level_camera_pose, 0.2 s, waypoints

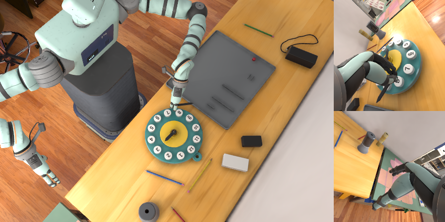R -395 936 171, 1 100 0, 54 -1 -84, 81, tips 13 -10 103, 18 89 104, 3 90 105. L 41 1090 492, 0 100 1, 16 -1 99, 12, tips 13 -26 105, 21 -50 106, 6 -52 106. Base. Camera 1198, 1 92 39, 100 -1 0
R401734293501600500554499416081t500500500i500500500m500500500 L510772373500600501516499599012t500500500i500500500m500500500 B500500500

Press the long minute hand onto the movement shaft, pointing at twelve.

R401734293501600500554500416081 L510773361500600500552500586000t501491497i499506498m500504498
